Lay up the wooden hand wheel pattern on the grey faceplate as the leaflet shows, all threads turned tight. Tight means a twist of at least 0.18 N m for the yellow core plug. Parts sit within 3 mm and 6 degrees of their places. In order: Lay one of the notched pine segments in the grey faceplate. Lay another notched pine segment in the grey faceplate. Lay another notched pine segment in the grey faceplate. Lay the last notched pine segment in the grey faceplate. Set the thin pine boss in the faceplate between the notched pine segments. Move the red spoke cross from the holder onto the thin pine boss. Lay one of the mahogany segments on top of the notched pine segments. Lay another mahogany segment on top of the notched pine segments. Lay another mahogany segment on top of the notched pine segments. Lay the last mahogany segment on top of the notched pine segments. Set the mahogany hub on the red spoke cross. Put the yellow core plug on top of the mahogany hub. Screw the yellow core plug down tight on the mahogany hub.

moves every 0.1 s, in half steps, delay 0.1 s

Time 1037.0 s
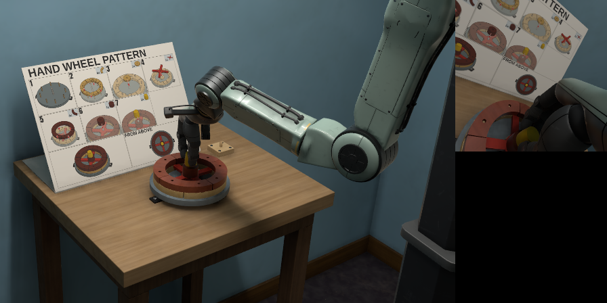C527 R491691616500600504481496598018t520538649i532573650m508575650r487552568e571641536

R500504500500570498500
R500504502498576498500
R500504502498582498500
R500504500498584498500
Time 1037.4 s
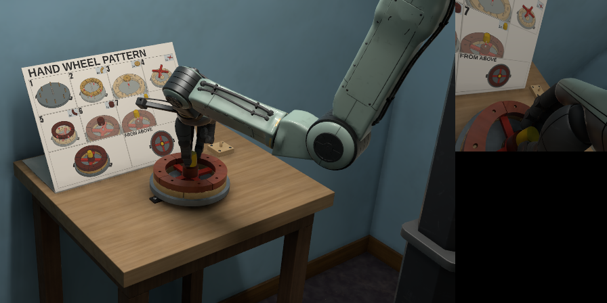C527 R490691616501600504534496594018t520537649i532573650m508575650r487552568e558638541

R500504500498584498500
R500504502498578498500t501517495i498492497m499490496
R502502500498566498500t500502500i500499500m500499500
R502502500498546498500t500499500i500501500m500501500
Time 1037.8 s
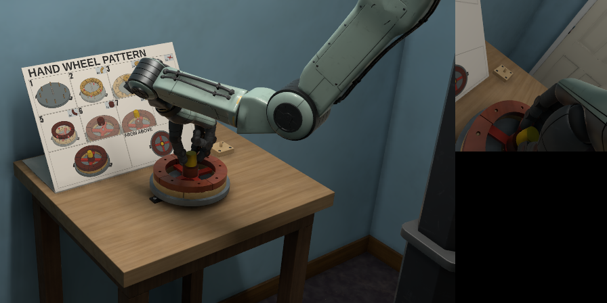C527 R490691617503600502583496556018t520537649i532573650m508575650r487552568e540628552

R502502500498522498500
R502502500498504500500t500500499i500501500m500501500
R504500500499500506500t500500499i500501500m500501500
R504498500499488508500t500497500i500505500m500505500
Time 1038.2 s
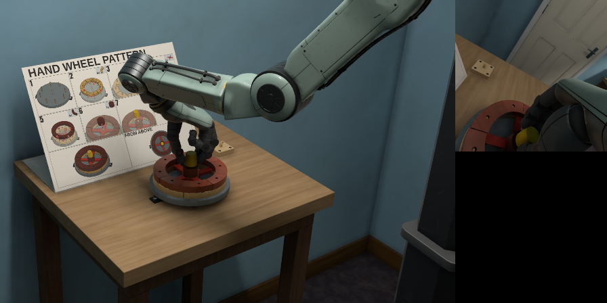C527 R491691617504600501593496537023t520534649i532575650m508577650r487552568e534623557

R502498500499466506500t500496500i499507500m500505500r500498505
R500498500500444502500t500496500i499505500m500503500r500499506
R500500500500428500500t500498500r500499506
R500500500500418500500r500499506
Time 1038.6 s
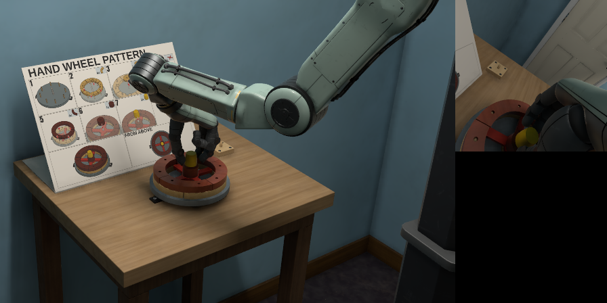C527 R491691617500600500581500558032t520530649i531581650m508582650r487550572e542630551

R500500500502416502500t500501500r500498505
R502500502502418502500r500498504
R502500502502422500500
R500500500500428502500r500500501
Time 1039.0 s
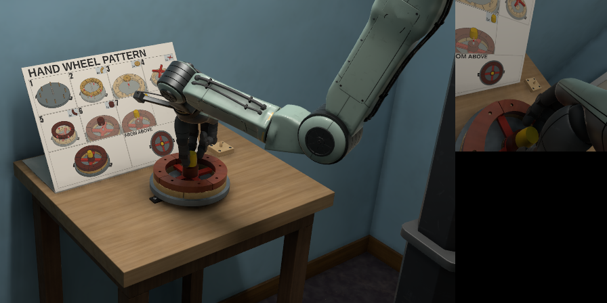C527 R491691617500600499531500595032t520530649i531582650m508582650r487549578e559638542

R498500500500430502500r500500501
R498500500502434502500
R500500500500440502500
R500500502500444502500
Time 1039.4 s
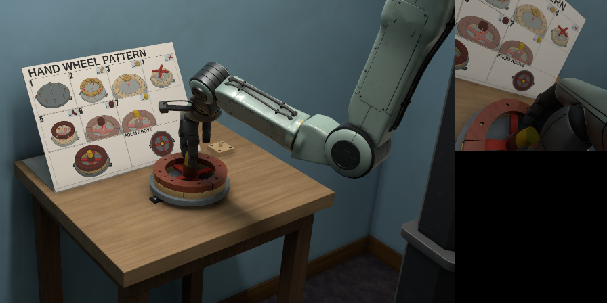C527 R491691616501600500478500598032t520531649i531582650m508582650r487548580e570641537

R500500502500444502500
R500498502500444502500
R500500500500446502500
R500500500498446502500
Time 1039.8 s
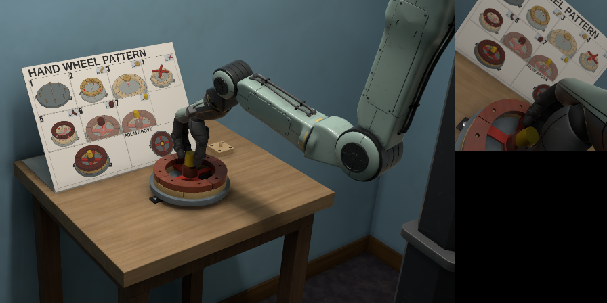C527 R491691617501600500439500579032t520531649i531582650m508582650r487548580e575642536

R500500502498446502500
R500500502500444500500
R500500500500442500500
R500500500498442500500
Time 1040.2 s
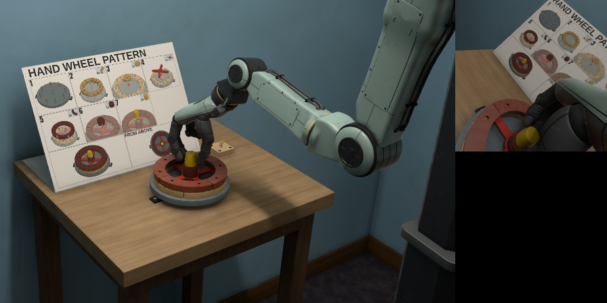C527 R491691616500600501411500546032t520531649i531582650m508582650r487548580e574641540

R500500502498440500500
R500500502498434500500
R500500502498430500500
R500500502498426500500
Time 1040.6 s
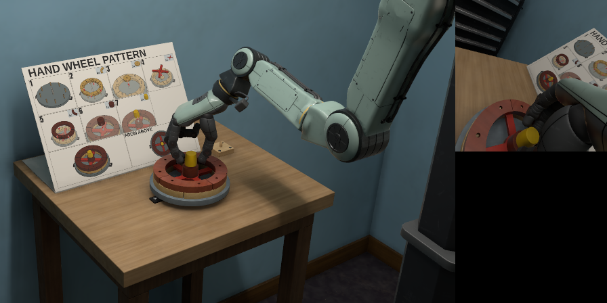C527 R491691616500600501400500500032t520531649i531582650m508582650r487548580e569639550

R498500500500420498500
R500498500500416498500
R500498500498412498500
R500498500498412498500
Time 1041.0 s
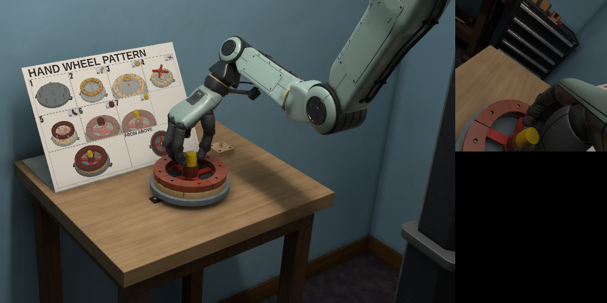C527 R491691616499600501418500443032t520531649i531582650m508582650r487548580e560631566

R500498500500414498500
R500498500500416498500i500499500m500499500
R500498498500424496500t500504500i500496500m500495500
R500498500500436496500t500505500i500495500m500495500
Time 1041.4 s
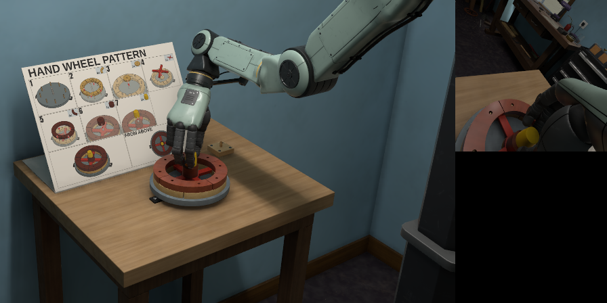C527 R491691616498600501471500404032t520531649i531581650m508581650r487548580e546618579

R500498500500458498500i500495500m500495500
R502496498500484498500t499499500i499495500m500495500
R502498498i499495500m500495500
Ri500494500m500499500
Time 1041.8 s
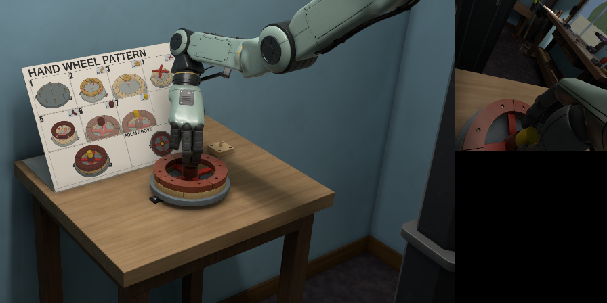C527 R491691616499600500503500400023t520533649i531576650m508575650r487548580e538610584

Rt500504499i500499499m500498499
Rt502517496i499494498m500493497r500500498
R500500502500516500500t502525493i498491496m499489495r500500496
R500500502500540500500i498490496
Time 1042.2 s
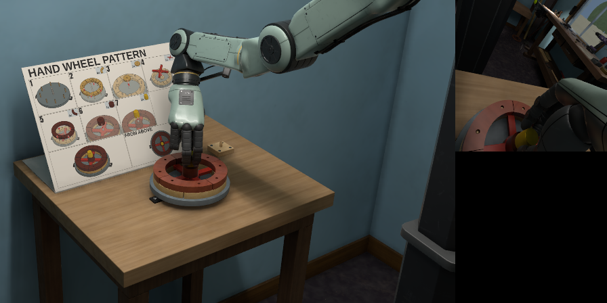C527 R491691616500600500502500400021t519533648i531573650m508574650r487548579e538610584

R502500500500560500500i498488496m499488495r500500496
R502500500500576500500t503524493i498487496m500487495r500500497
R500500500500584500500t504527491i498485495m500486494r500500497
R500500500500586500500t505530489i497484494m499484493r500501497
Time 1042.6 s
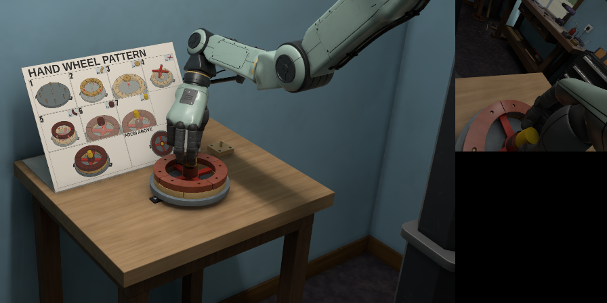C527 R491691616500600500460500408019t518535648i531573650m508573650r487548574e548620578

R502500500500588502500r500501497
R502500498502588502500r500501497
R500500498502584500500r500501497
R500500500500580500500
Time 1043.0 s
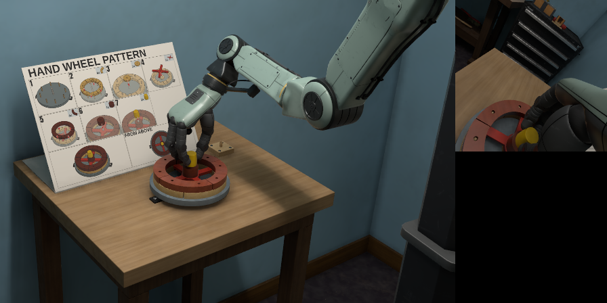C527 R491691617500600500412500453018t519536648i531573650m507572650r487549571e562633563

R502500500500578502500
R502500500502574502500m500485493r500502499
R500500498502566500500
R500500498502562500500
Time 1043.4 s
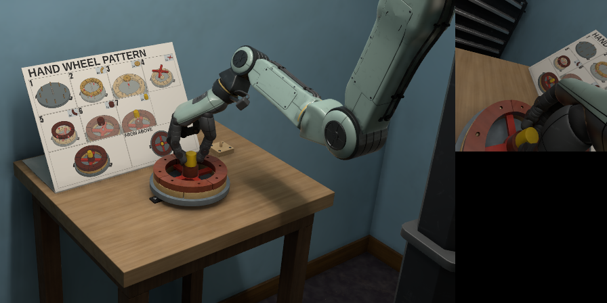C527 R491691617500600499401500511018t519536648i531573650m507573650r487551568e570639548

R500500498502560500500
R500500498502558500500
R500500500502556498500
R500500500500556498500
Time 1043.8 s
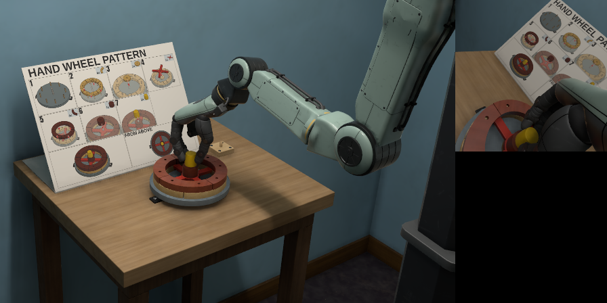C527 R491691617499600500416500554018t519536648i531573650m508573650r487552568e574642539

R500500500500556500500
R500500498502556500500
R500500498502556498500
R500500500500556498500
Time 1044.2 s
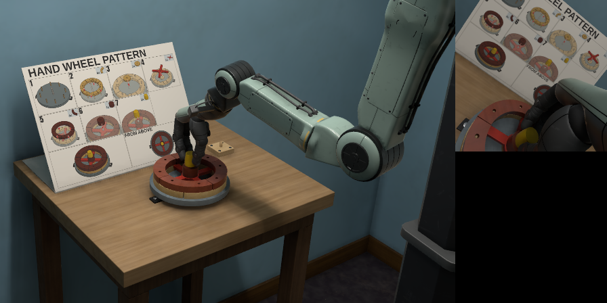C527 R491691617499600500447500585018t519536648i531573650m508573650r487552568e575642536

R500500500500558498500
R500500498500562498500
R500500500500564498500
R500500500500568498500
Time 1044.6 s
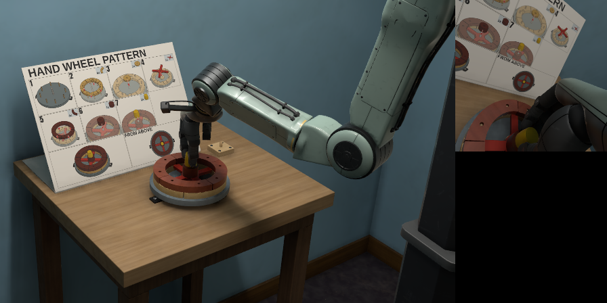C527 R491691617499600500489500599018t519536648i531573650m508573650r487552568e569641538

R500500500500572498500
R500500500500576498500
R500500500498580498500
R500500500498580498500t503521493i498488496m500489495
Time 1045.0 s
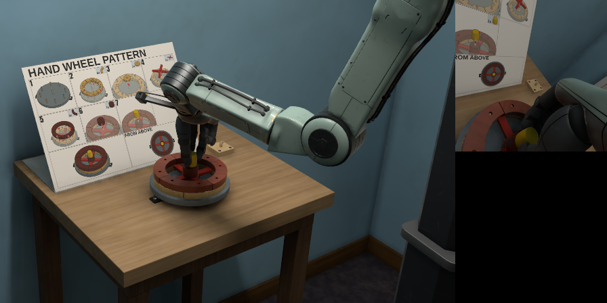C527 R491691617499600500543500590018t519536648i531573650m508573650r487552568e556637543

R500500500500570498500t501506499i499497499m500497499
R500500500500554498500t500499500i500501500m500501500
R500500500498528498500
R500500500498502498500t501500500i500501500m500501500
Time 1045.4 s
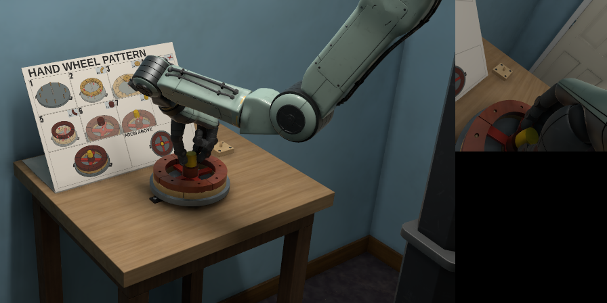C527 R491691617499600501583500556021t518534649i531574650m508574650r487552568e542630551

R500500500498476498500t501500500i500501500
R500500500498452500500t501498500i500503500m500503500
R500500500500432500500t501495500i500507500m500508500r500498504
R500502500500420500500m500508500r500497507
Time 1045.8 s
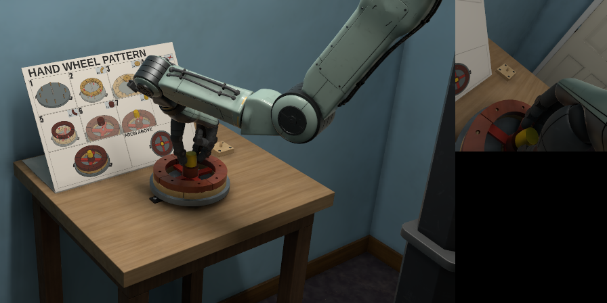C527 R491691617500600499573500568024t519533649i531576650m508576650r487552568e546632549

R502500500500418500500t500499500i500504500m500504500r500497508
R502500500502420502500r500499507
R500500500502424502500t500502500
R500500500500430502500r500500503
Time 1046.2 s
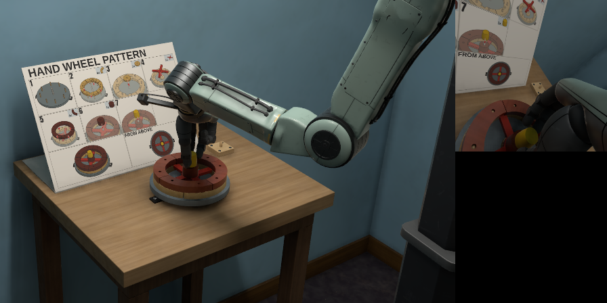C527 R491691617501600499520500598034t519530649i531582650m508582650r487548576e561639541

R500500500500436502500
R500502500500438502500
R500502500500442502500
R500500500500444502500
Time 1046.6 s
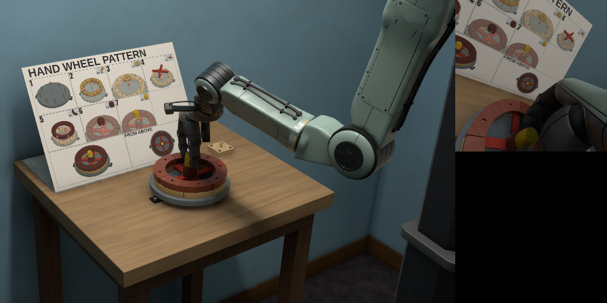C527 R491691617501600500469501595032t520531649i531582650m508582650r487548579e571641537

R500500500500444502500
R500502500500444502500
R502502500500446500500
R500500500500446500500
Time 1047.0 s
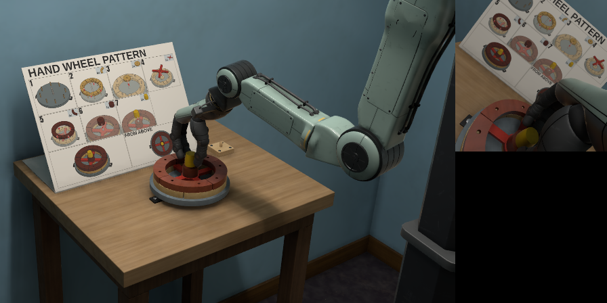C527 R491691617500600500432500573032t520531649i531582650m508582650r487548579e575642537

R500500500498444500500
R500500500498442500500
R500500502498440500500
R500500502498438500500
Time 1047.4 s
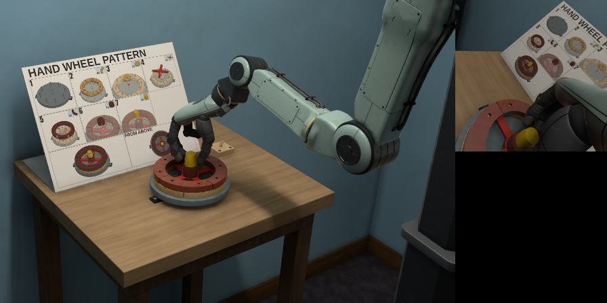C527 R491691616501600501407500538032t520531649i531582650m508582650r487548579e573641542

R500500500498434500500
R500500500498428500500
R500500500498424500500
R500498500498420498500
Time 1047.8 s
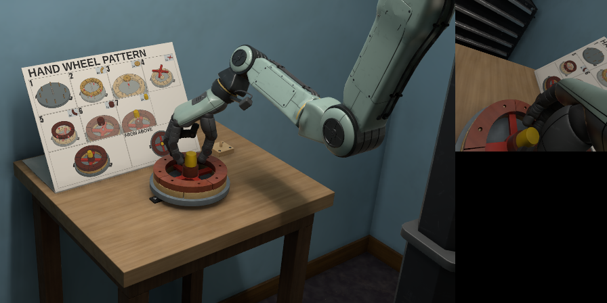C527 R491691616500600501401500488032t520531649i531582650m508582650r487548579e568638553

R500498500498416498500
R500498500498414498500
R500500500500412498500
R500498500500412498500
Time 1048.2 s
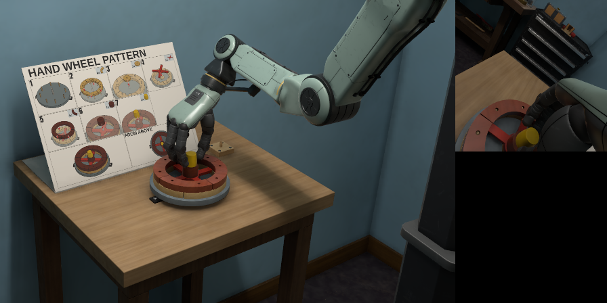C527 R491691616499600501428500431032t520531649i531582650m508582650r487548579e557628570

R500498500498414498500i500499500m500499500
R500498498498424496500t500504500i500496500m500496500
R500496498500438496500t500505500i500495500m500495500
R502496498500458498500i500495500m500494500
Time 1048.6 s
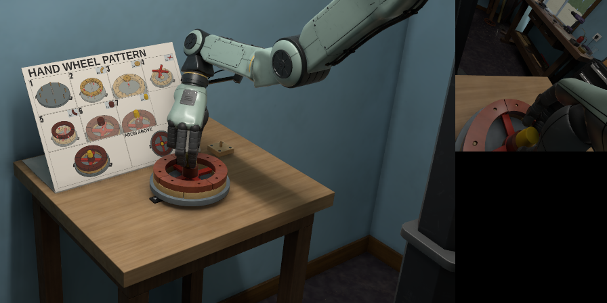C527 R491692617499600500483500401030t520531649i531581650m508581650r487548579e543614582

R502498500500482498500t500499500i500494500m500494500
Ri500494500m500494500
Ri500494500m500499500
Rt500508498i499497499m500496498
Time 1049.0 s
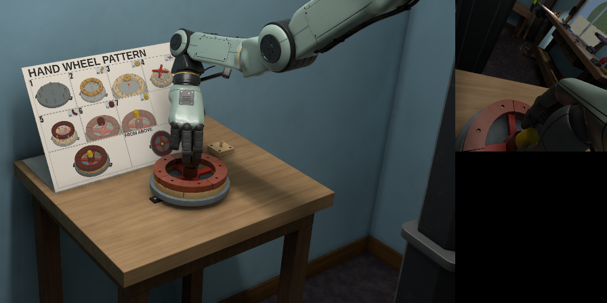C527 R491691616500600500502500400023t520532649i531574650m508574651r487548579e538609584

R500500500502514500500t501520495i498492497m500491496r500500497
R500500502500536500500t503529491i497488495m499487494r500500496
R500500500500558500500t502522493i498490496m499490495
R500500500500576500500t502523493i498489496m499489495r500500497
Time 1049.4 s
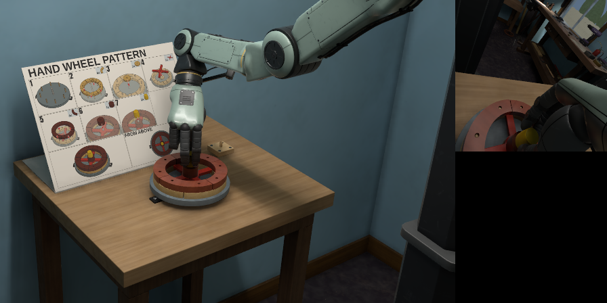C527 R491691616500600500489500401019t519535648i531573650m508573650r487549577e541613582

R500500500500584500500t502525492i498487495m500487494r500500497
R500500500500586502500t503528491i498486495m500486494r500500497
R500500500502588502500t503529489i497485494m500485493r500501497
R500500500500586502500r500501497
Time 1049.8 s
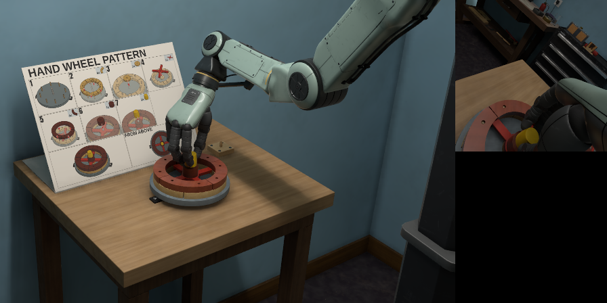C527 R491691616501600500434500425018t519535648i531572650m508573650r487549573e555626572

R500500500500584502500r500501497
R500500500502582500500
R500500500502578500500r500501498
R500500500502574500500
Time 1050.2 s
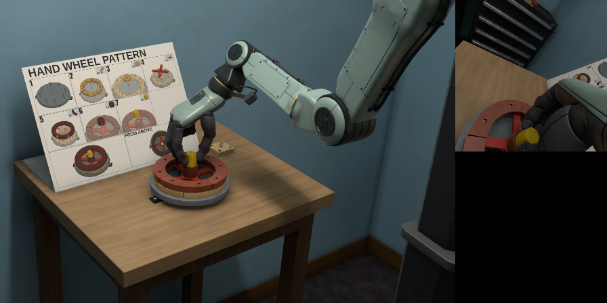C527 R491691616501600500402500481018t519536648i531573650m508573650r487550570e566637556

R500500500502568500500
R502500500502562502500r499501499
R502500500502560500500
R500500500502558500500
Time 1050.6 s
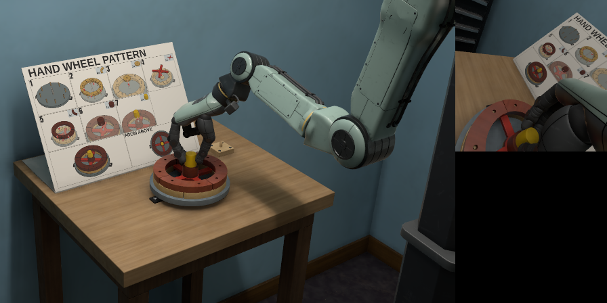C527 R491691617500600500406500533018t519536648i531573650m508573650r487551568e573641543

R500500500502556500500
R502500500500554500500
R502500500500554500500
R502500500502556498500
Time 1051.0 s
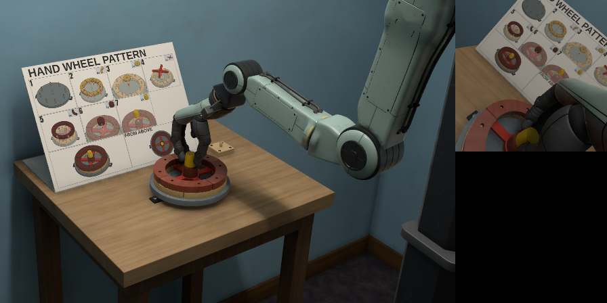C527 R491691617499600499429500570018t519536648i531573650m508573650r486551568e575642537

R502500500500556498500
R502500500500556500500
R502500500500558500500
R502500500500560498500
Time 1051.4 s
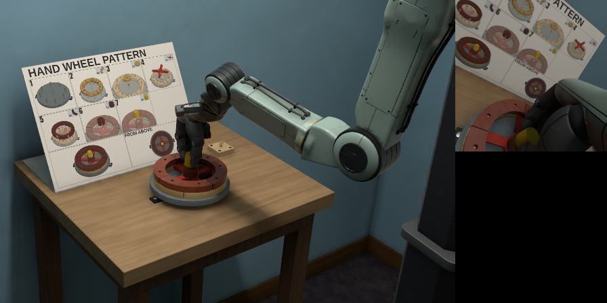C527 R491691617499600500465500594018t519536648i531573650m508573650r486551568e573642536

R502500500500564498500
R502500500500568498500
R502500500498572500500
R502500500498574500500
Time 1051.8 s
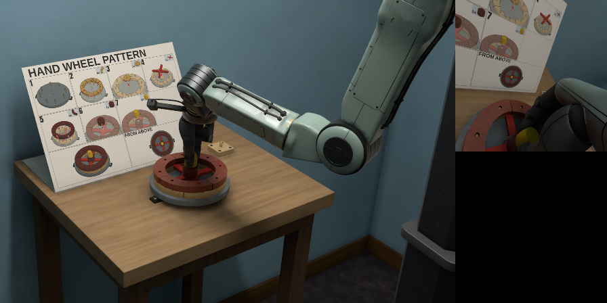C527 R491691617500600500514500599018t520536648i531573650m508573650r486551568e564640540

R502500500500580498500
R500500500500580498500t502522493i498489496m499489495
R502500500498570500500t501508498i499496499m500496499
R502498500498556500500t500499500i500501500m501500500
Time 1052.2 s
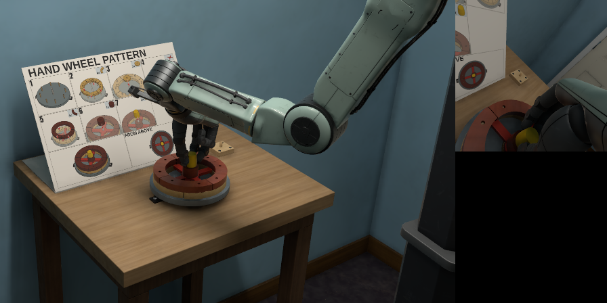C527 R491692617500600501567500574018t520536648i531573650m508573650r486551568e548633548

R502498500498532498500m500501500
R500500500500506498500i500501500
R500500498500476500500t500501500i500501500m500501500
R500500498500452500500t500498500i500503500m500503500
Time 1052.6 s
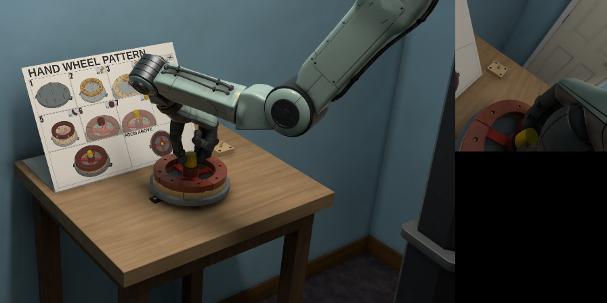C527 R491691617500600500584500554023t520533648i531575650m508574650r486551568e541629552

R500500500500434502500t500496500i500506500m500508500r500499503
R500500502500422502500t500496500i500507500m500507500r500499506
R500498502500418500500t500499500i500504500m500504500r501499506
R500498500500420500500t500501500i500501500r501499507
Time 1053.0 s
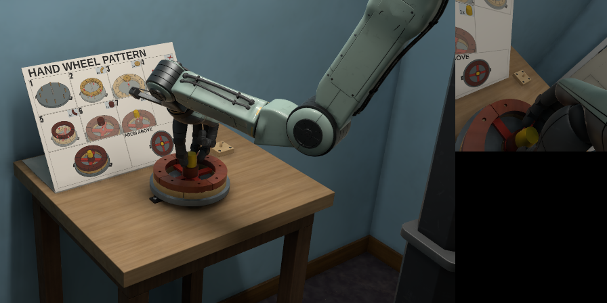C527 R491692617500600499550500586032t520530648i531581650m508581650r486550570e553636545

R500500500502424502500r500499506
R500500500502428504500r500499505
R498498500500434502500
R498498500500438502500r500499501
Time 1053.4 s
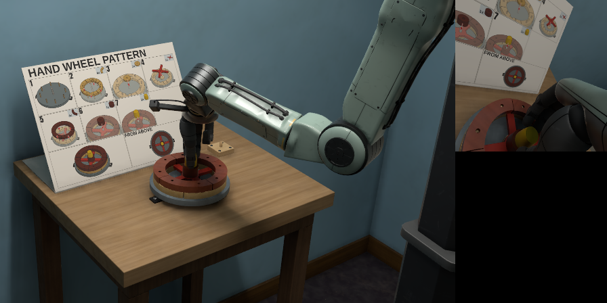C527 R491692617501600499494501600032t520530648i531582650m508582650r486549578e567641538

R500500500500440502500
R500500500500444502500
R498498502500446504500
R500498502500444502500
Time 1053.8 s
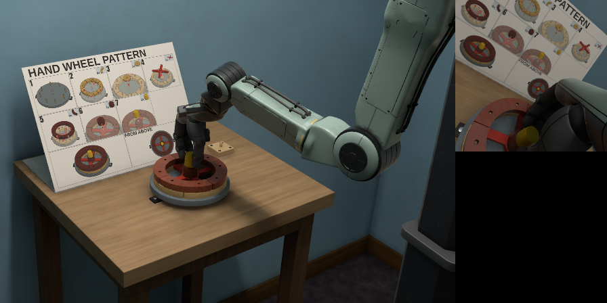C527 R491692616501600500451501587032t520530648i531582650m508582650r486548580e574642536

R502500500500444502500
R500500500500444502500
R500500500500444500500
R500498502500444500500
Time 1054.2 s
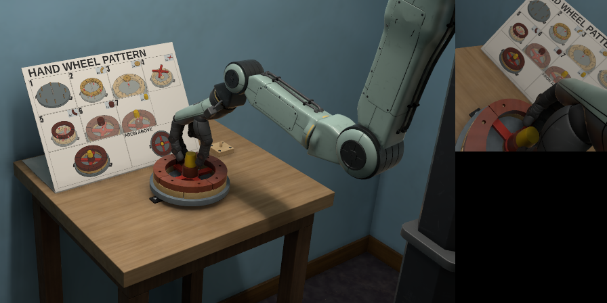C527 R491692616500600500419500558032t520530648i531582650m508582650r486548580e575642538

R500500502498442500500
R500500500498440500500
R498500500498434500500
R500500500498428500500
